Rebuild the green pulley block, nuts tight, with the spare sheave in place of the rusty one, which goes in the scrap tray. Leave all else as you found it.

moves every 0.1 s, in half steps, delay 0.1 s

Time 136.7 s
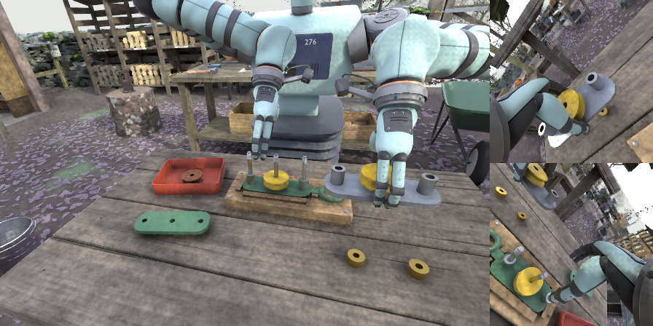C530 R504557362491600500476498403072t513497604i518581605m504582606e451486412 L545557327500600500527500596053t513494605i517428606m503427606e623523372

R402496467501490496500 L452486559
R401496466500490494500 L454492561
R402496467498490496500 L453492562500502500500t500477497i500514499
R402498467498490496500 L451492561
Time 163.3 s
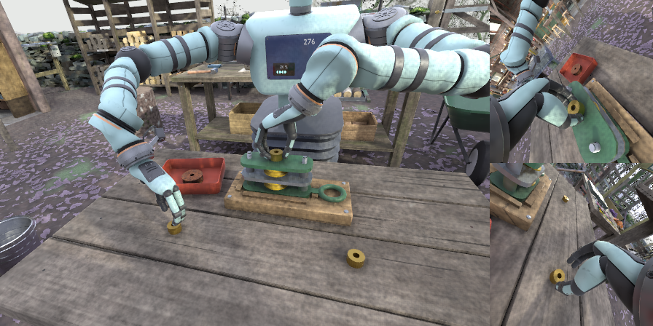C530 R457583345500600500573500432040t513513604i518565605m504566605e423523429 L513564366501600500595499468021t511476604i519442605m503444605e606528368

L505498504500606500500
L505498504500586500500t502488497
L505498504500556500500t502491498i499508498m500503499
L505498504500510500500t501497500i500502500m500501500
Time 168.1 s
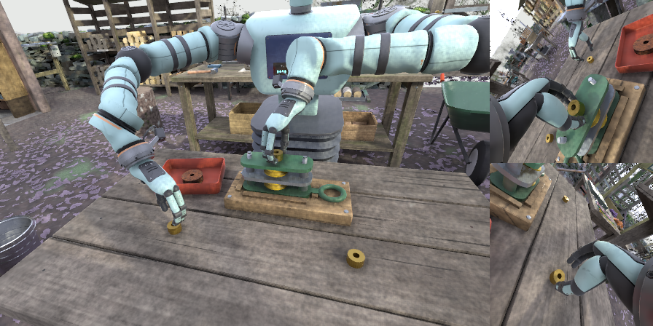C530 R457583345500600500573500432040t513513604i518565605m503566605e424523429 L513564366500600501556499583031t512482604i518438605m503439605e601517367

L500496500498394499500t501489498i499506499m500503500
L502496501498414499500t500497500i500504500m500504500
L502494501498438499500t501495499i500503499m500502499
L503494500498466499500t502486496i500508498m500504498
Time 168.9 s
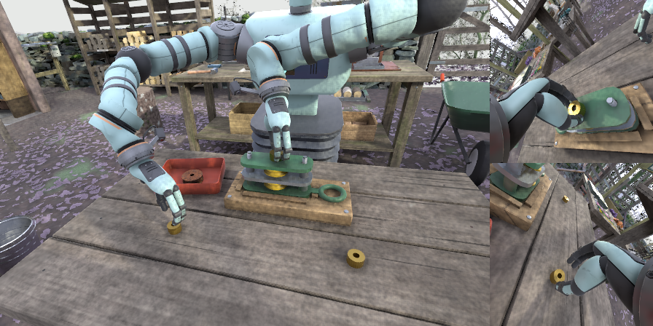C530 R457583345500600500573500432040t513513604i518565605m504566605e424523429 L513564366500600499480501598020t511477604i518444605m503445604e577500370

L500498500503522500500t504475491
L502498501501546498500t504478493i499512497m500504499e545548483
L502498501501574498500t505482494i499510497m500503499
L502498501503598500500t504485496i499509498m500502499
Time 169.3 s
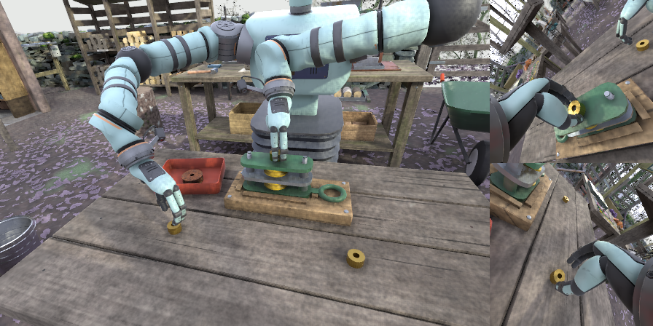C530 R457583345500600500573500432040t513513604i518565605m504566605e424523429 L513564366501600500505500600020t511477604i518444605m504445604e582504368

L503498503502608501500t503488497i500507498m500501499
L503498503500610500500t502489497i500506498
L503500503500612500500t501491498m500501500
L502498504502612501500t501490498i500509498m500502500
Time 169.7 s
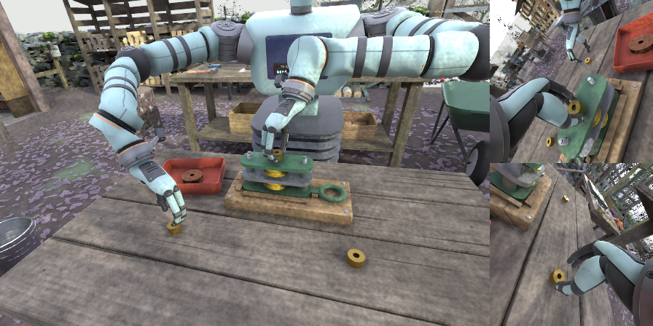C530 R457583345500600500573500432040t513513604i518565605m504566605e423523429 L513564366502600500575499566021t513477604i518442605m503444604e602519367

L502498504502610501500t501485496i499512497m500504499
L502498501502610501500t502483495i499514496m501506498
L503498503502610501500t502484495
L503498503502610501500t502485495m501505498
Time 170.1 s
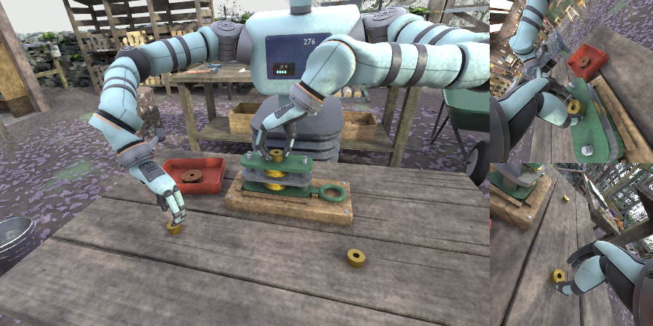C530 R457583345500600500573500432040t513513604i518565605m504566605e423523429 L513564366502600499599498488020t512476604i517442605m503444605e608525368

L503498503502610501500t502486495
L505498504503606500500t502486496i500513497
L505498504502586501500
L505496504502558501500t502488497i500510498m500504499
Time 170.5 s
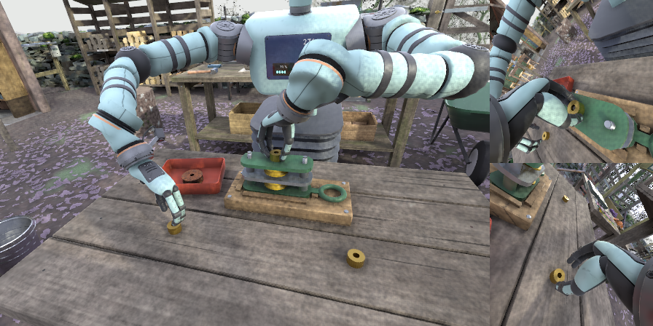C530 R457583345500600500573500432040t513513604i518565605m504566605e423523429 L513564366500600500561499421021t511476604i517442605m504444604e595527368

L505496504500512500500t501496499i500503499m500501500
L505498504500466500500t501500500i500499500m500499500
L506498502500426500500t501501500i500498500m500498500
L504498501500400500500t502501500i500497500m500498500
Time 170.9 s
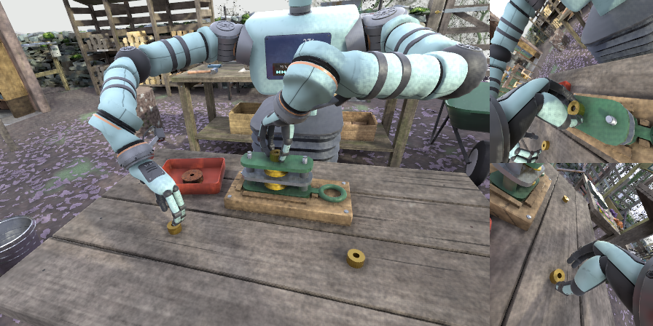C530 R457583345500600500573500432040t513513604i518565605m504566605e423523429 L513564366500600499564499423023t510478604i517442605m503443605e593527368

L503498503500392500500t501502500i499497500m500498500
L500496503500390503500i499497500m500498500e554482504
L499496502500390503500
L500496503500390503500i500499500
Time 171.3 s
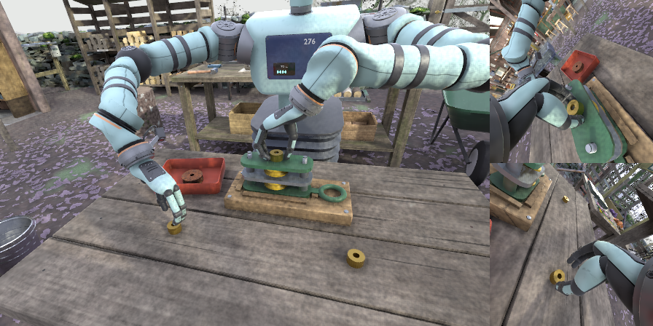C530 R457583345500600500573500432040t513513604i518565605m504566605e423523429 L513564366501600499600499494028t511479604i517438605m503440605e607525368

L500496503500390503500t501503500i501501500
L499496502500390503500
L499496502499390502500
L499496502500390500500t501498500i500502500m500502500
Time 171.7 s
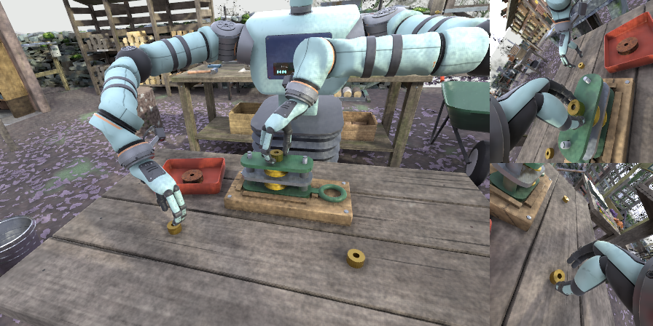C530 R457583345500600500573500432040t513513604i518565605m503566605e423523429 L513564366500600500571499570031t512482604i517438605m503439605e605518367

L500496500500390500500t501497500i500502500m500500501
L500496500498396499500t501489498i500506499m500502500
L502494501498414499500t500499500i500504500m500504500
L502494501498442499500t501496500i500502500m500502500
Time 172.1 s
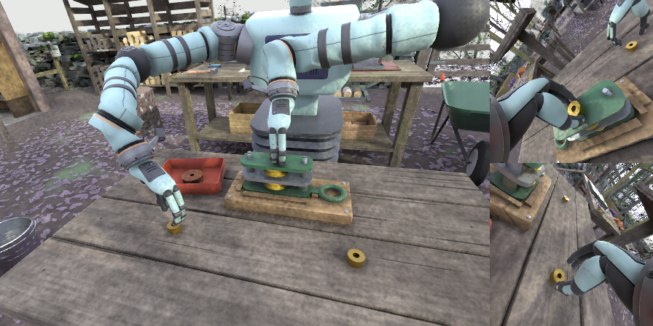C530 R457583345500600500573500432040t513513604i518565605m504566605e423523429 L513564366500600500501500600026t512480604i517442605m503440605e585506368

L502496501500490500500t502487497i500506499m500504499
L502498501501536498500t504477493i500512496m500505498
L504498501501572498500t504474491i500515495m500507497e571568481
L504498501500596500500t503474490i499517494m500508497
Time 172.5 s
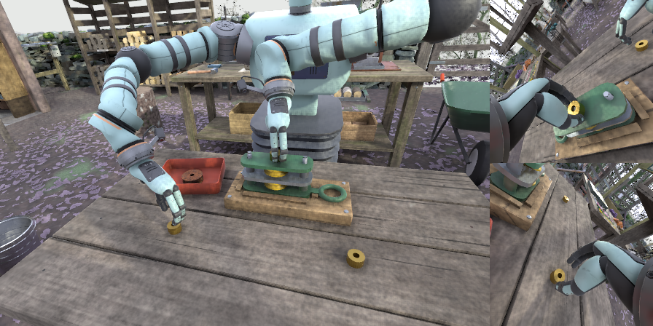C530 R457583345500600500573500432040t513513604i518565605m504566605e424523429 L512564366500600500505500600021t512477604i518443605m503444604e582503369

L503498500500608500500t503475491
L502498501500610500500t502477492i499516495m501506499
L503498503500610500500t502479493i500514496m501505499
L504498501502610501500t501481494i501512497m501504499
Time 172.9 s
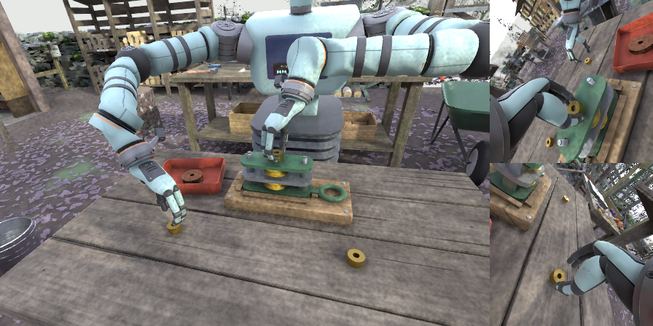C530 R457583345500600500573500432040t513513604i518565605m504566605e423523429 L513564366501600500575499566020t512477604i517443605m503445604e601518367

L504498501502610501500t501484495i500511497m500504499
L503498503502610501500t500487497i500510498m500503499
L502498501502610501500t500490497i499508498
L502498501502610501500t500491498
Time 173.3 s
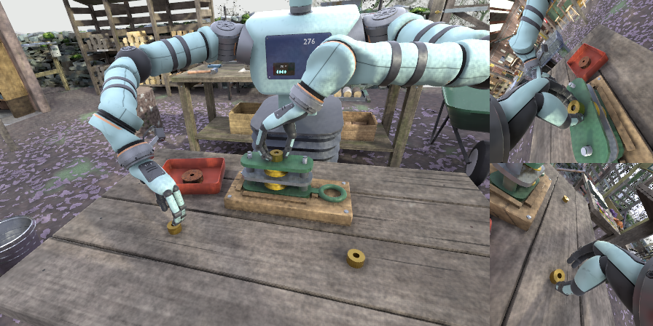C530 R457583345500600500573500432040t513513604i518565605m504566605e423523429 L513564366501600499599499488021t512476604i518442605m503443605e609524368

L503498503502610501500t500492498i500507498m500503499
L503498503502606501500i500509498
L503498503500586500500
L503498503500556500500t501493498i500507498m500503499
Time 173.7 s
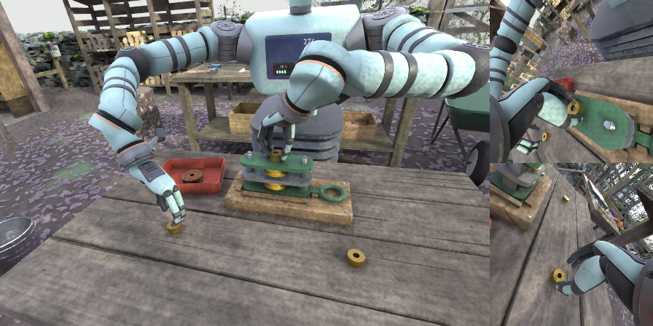C530 R457583345500600500573500432040t513513604i518565605m503566605e423523429 L513564366500600500560500420021t511477604i518443605m503443605e596527368

L504498501500510500500t500497500i500502500m500501500
L504498501498464499500t501500500i500499500m500499500
L504498501498426499500t500501500i500498500m500498500
L504498501500400500500t501501500i500497500m500498500
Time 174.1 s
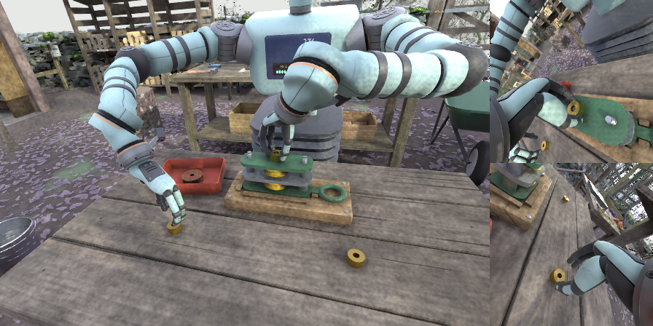C530 R457583345500600500573500432040t513513604i518565605m504566605e423523429 L513564366501600500564499423024t510478605i518442605m503442605e593527368

L503498503499390502500t501502500i500497500m500497500
L502496501499390502500t500503500i500496500m500496500e557480504
L499496502500390503500t500503500
L499496504500392503500m500499500
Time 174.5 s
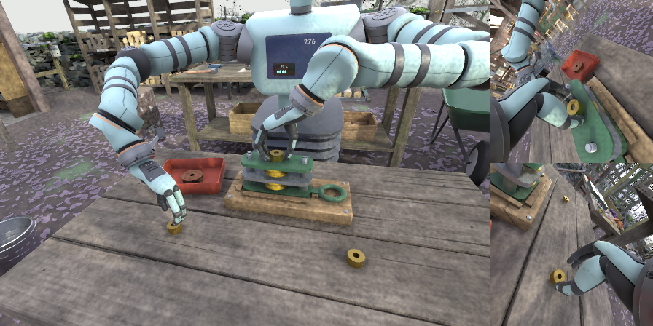C530 R457583345500600500573500432040t513513604i518565605m504566605e423523429 L513564366502600499600498494030t511480605i518438605m503439605e607524368

L499496504500392503500t501502500i500501500
L499496502500390503500
L499496502499390502500
L499496502500390500500t501497500i500503500m501503500
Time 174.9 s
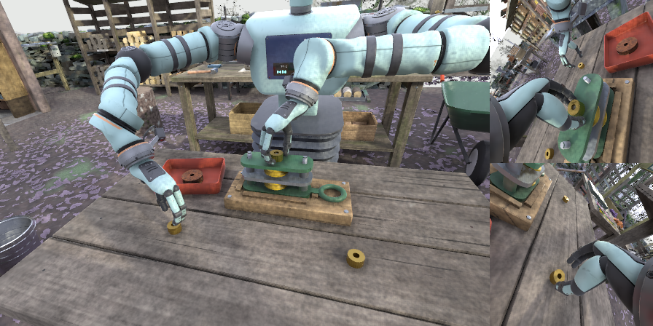C530 R457583345500600500573500432040t513513604i518565605m504566605e423523429 L513564366500600501572499570032t512482605i518438605m503438605e605517367

L499496502500390500500m501501500
L502496501498394499500t502489498i499506499m500503499
L502494501498414499500t501500500i500504500m500504500
L502494501498440499500t501494499i500503500m500502500
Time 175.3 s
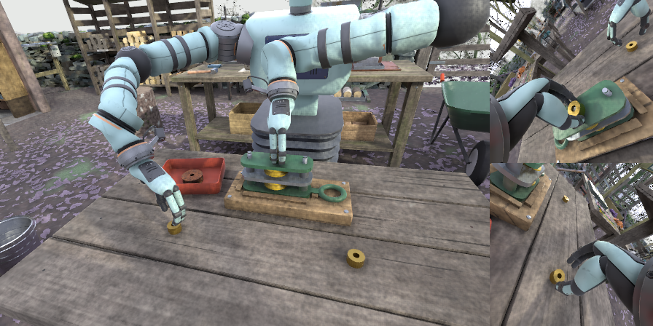C530 R457583345500600500573500432040t513513604i518565605m504566605e423523429 L513564366499600500500500600026t512480604i518442605m503440605e585505368

L503496500500468497500t502485496i500508498m500504499
L503496500501488498500t503475492i499514496m500506498
Lt504474491i499514495
Lt505473490i499516494m500506498
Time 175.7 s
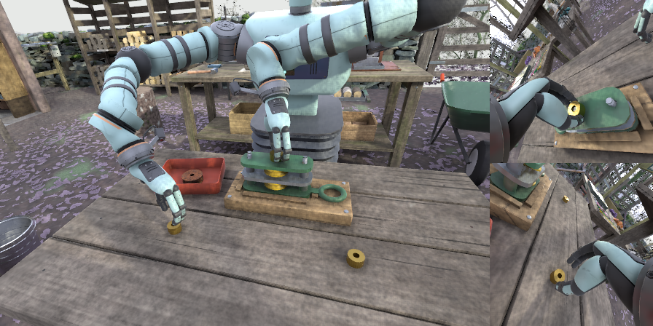C530 R457583345500600500573500432040t513513604i518565605m504566605e424523429 L513564366500600500479500598021t510478604i518444605m503445604e577499370

L503498500500504500500t505475491i499515495
L503498500500522500500t505476492i499514496
L503498500501546498500t505479493i500511496m501503499
L503498503503576500500t504481494i500510497m501502499
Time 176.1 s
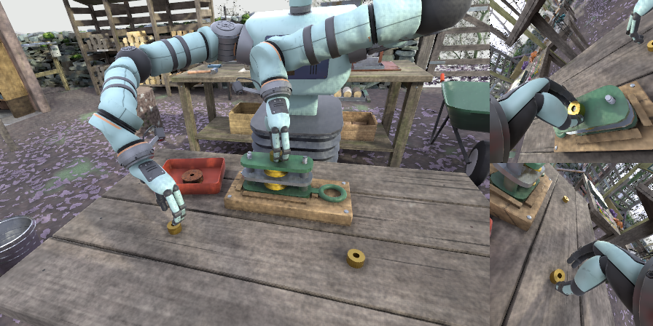C530 R457583345500600500573500432040t513513604i518565605m503566605e424523429 L513564366500600499491501600020t511478604i517444605m503445604e579500370

L503498503503598500500t503484496i500508498m500501500
L502498501500608500500t503486497
L502498501500610500500t502487497
L503498503500610500500
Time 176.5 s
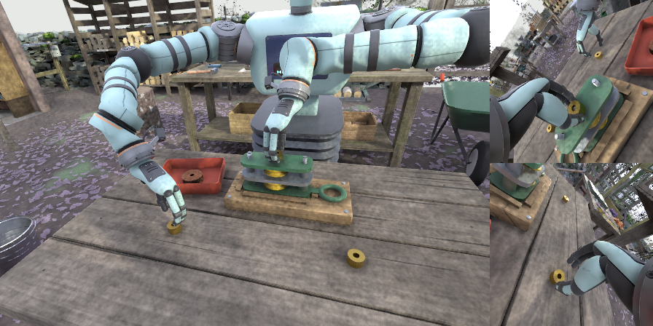C530 R457583345500600500573500432040t513513604i518565605m503566605e423523429 L513564366501600500560499580021t513477604i518443605m503444604e597513367

L503500503502610501500t500489497i500507498m501501500
L503498503502610501500t500491498e530536507
L503498503502610501500t500492498i500507498
L503498503502610501500t500491498i500510498m500503499
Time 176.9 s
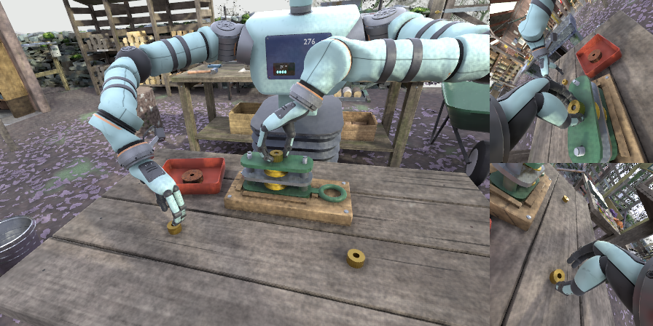C530 R457583345500600500573500432040t513513604i518565605m504566605e423523429 L513564366502600499600499509021t512476604i518442605m504443605e609521368

L503498503502610501500t500490497i499511497
L503498503503610500500t501488497i499512497m500505499
L503498503503606500500t501489497
L503498503502586501500t502489497i500511497
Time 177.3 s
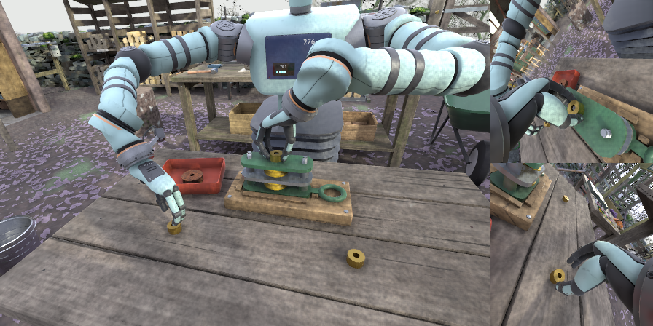C530 R457583345500600500573500432040t513513604i518565605m504566605e423523429 L513564366501600500574499432021t511476604i517442605m503443605e600526368

L503498503500556500500t502492498i500508498m500503499
L505498504498510499500t501497499i500502499m500501499
L506498502498464499500t500499500i500499500m500499500
L506498502500424500500t500500499i500498500m500498500
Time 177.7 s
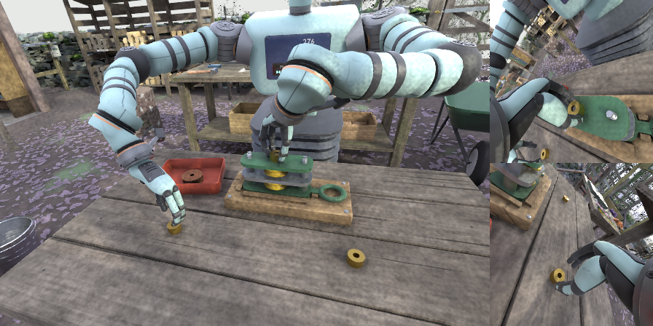C530 R457583345500600500573500432040t513513604i518565605m504566605e423523429 L513564366500600500553500415022t510478604i518443605m503444605e590526368

L503498503500400500500t501501500i500497500m500497500
L502496501499390502500t501502500i500497500m500497500
L502496501499388502500t501503500i499496500m500496500
L500496503500390503500t500503500e536468501
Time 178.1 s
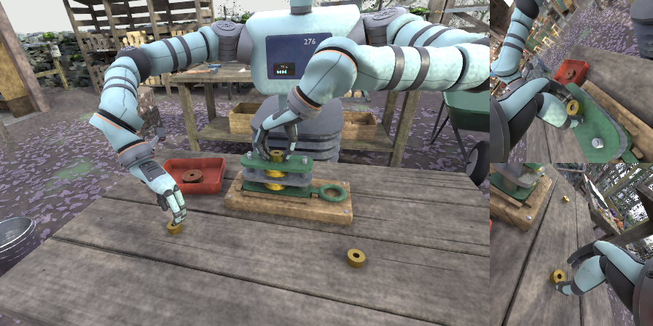C530 R457583345500600500573500432040t513513604i518565605m503566605e423523429 L513565366502600499596498473027t511479604i518439605m503440605e605525368

L500496503500390503500m500499500
L500496503499392502500t501502500i500501500
L497494503499392502500t502499500i501502500m501503500
L497494503500390503500i501505500m501504500
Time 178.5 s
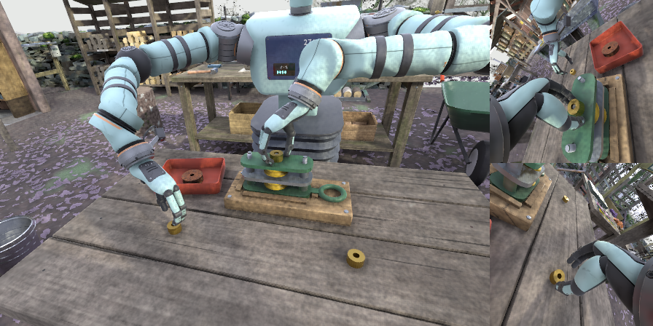C530 R457583345500600500573500432040t513513604i518565605m504566605e423523429 L513565366501600500585499553031t511482604i517437605m503438605e608517367

L499496502499394502500t501496500m500505500
L502496501497414500500i500505500m500505500
L502496501498442499500t500501500i500502500m500501500
L500498503500490500500t501494499i500503499m500500499
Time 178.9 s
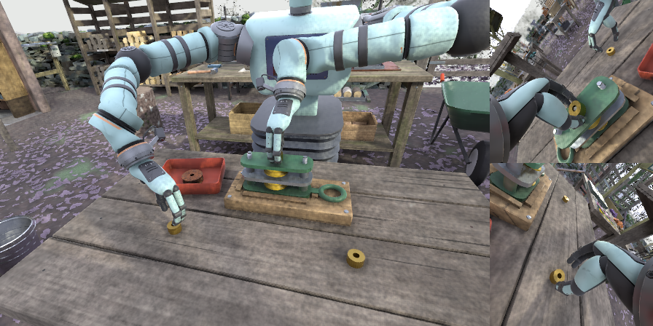C530 R457583345500600500573500432040t513513604i518565605m504566605e423523429 L513564366500600499530501595025t512480604i518442605m503443605e592509367

L502498504500536500500t502484496i500509498m500503499
L506498502501572498500t503475491i499514495m500507497
L504498501501598498500t502479493i499513496m500506498
L504498501500608500500t501478492i499515495m500506498
